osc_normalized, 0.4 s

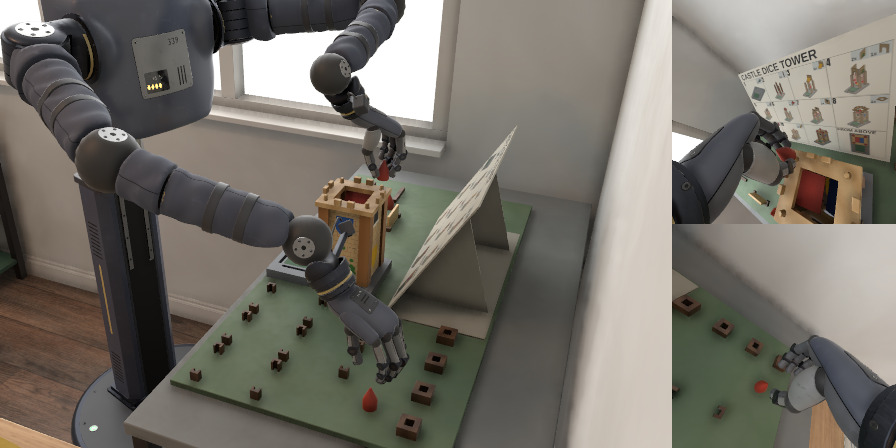R 746 -126 104, 0 0 -100, 96 27 0, 34, tips 15 22 125, 21 71 125, 4 72 125, -12 72 122, -28 73 109. L 516 197 245, 1 0 -100, -50 -87 0, 16, tips 15 -32 124, 21 -63 125, 4 -64 125, -13 -60 122, -28 -61 109. Base. Camera 1214 -785 784, -56 68 -48, 76 65 2

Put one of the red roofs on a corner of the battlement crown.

[0.000, 0.000, 0.000, 0.000, 0.000, 0.000, 0.29, 0.000, 0.000, 0.000, 0.000, 0.000, 0.000, 0.000, 0.000, 0.000, 0.000, 0.000, 0.000, 0.000, 0.000, 0.000, -0.001, -0.006, -0.067, 0.008, -0.033, 0.013, 0.98, 0.000, 0.000, 0.000, 0.000, 0.000, 0.000, 0.000, 0.000, 0.000, 0.000, 0.000, 0.000, 0.000, 0.000, 0.000, 0.000, 0.000, 0.000]
